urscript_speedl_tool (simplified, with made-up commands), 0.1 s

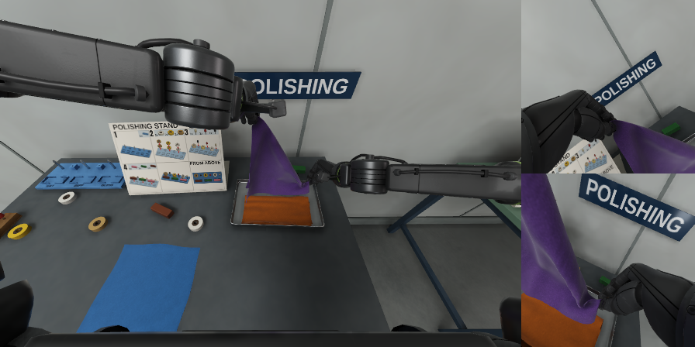R 159 427 353, -34 93 10, 4 -9 100, 0, tips 12 33 105, 19 43 106, 2 41 106, -11 38 102, -23 39 92. L -14 201 337, 19 91 36, -4 37 -93, 0, tips 13 -39 104, 19 -46 107, 4 -37 104, -11 -38 102, -23 -40 91. Base. Head 0 48. Camera 628, 0 74 67, 100 0 0

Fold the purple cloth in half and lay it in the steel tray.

right: speedl(in_tool([0.000, 0.000, 0.000, 0.00, 0.00, 0.00]), a=5)
right: rq_move(255)
right: set_thumb([0.000, 0.000, 0.000])
right: set_index([0.000, 0.000, 0.000])
right: set_middle([0.000, 0.000, 0.000])
right: set_ring([0.000, 0.000, 0.000])
right: set_little([0.000, 0.000, 0.000])
left: speedl(in_tool([0.000, 0.000, 0.000, 0.00, 0.00, 0.00]), a=5)
left: rq_move(255)
left: set_thumb([0.000, 0.000, 0.000])
left: set_index([0.000, 0.000, 0.000])
left: set_middle([0.000, 0.000, 0.000])
left: set_ring([0.000, 0.000, 0.000])
left: set_little([0.000, 0.000, 0.000])
set_base([0.000, 0.000, 0.00])
set_head([0.00, 0.00])
